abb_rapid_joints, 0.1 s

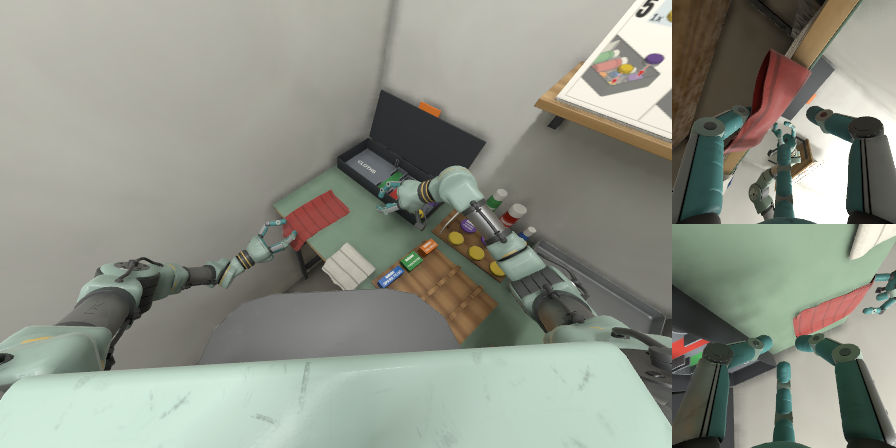R joints 28 36 -29 96 84 -77 -32, 560 -183 906, 40 53 -75, 4 80 59, 32, tips 0 -24 146, 20 12 146, -21 12 147. L joints 44 32 -111 55 -103 -69 91, 528 133 812, 60 -80 0, 72 54 43, 55, tips 0 37 146, 30 -17 146, -30 -17 145. Torso joints 469. Base. Head -3 56. Camera 97 -4 1493, 55 -3 -83, -5 -100 0
T_ROB_R: MoveAbsJ [28.4,35.8,-29.2,95.9,84.4,-77.5,-32.1], vmax, fine, tool0;
T_ROB_R: g_MoveTo 31.7;
T_ROB_R: Set_thumb [0.0,-24.0,146.5];
T_ROB_R: Set_index [20.4,11.8,146.3];
T_ROB_R: Set_middle [-21.0,11.7,146.6];
T_ROB_L: MoveAbsJ [44.1,32.5,-111.4,55.2,-102.8,-69.3,91.4], vmax, fine, tool0;
T_ROB_L: g_MoveTo 54.9;
T_ROB_L: Set_thumb [0.0,37.2,146.0];
T_ROB_L: Set_index [29.9,-17.2,145.8];
T_ROB_L: Set_middle [-30.1,-17.2,145.4];
Set_torso [469.2];
Set_base [0.0,0.0,0.0];
Set_head [-3.1,56.1];

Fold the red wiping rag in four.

T_ROB_R: g_MoveTo 32.3;
T_ROB_R: Set_thumb [0.0,-24.4,147.0];
T_ROB_R: Set_index [20.6,11.8,146.3];
T_ROB_R: Set_middle [-21.1,11.8,146.6];
T_ROB_L: MoveAbsJ [43.7,33.0,-111.3,55.3,-102.9,-70.0,91.6], vmax, fine, tool0;
T_ROB_L: g_MoveTo 49.8;
T_ROB_L: Set_thumb [0.0,35.2,147.0];
T_ROB_L: Set_index [29.9,-17.2,146.8];
T_ROB_L: Set_middle [-30.1,-17.2,146.4];
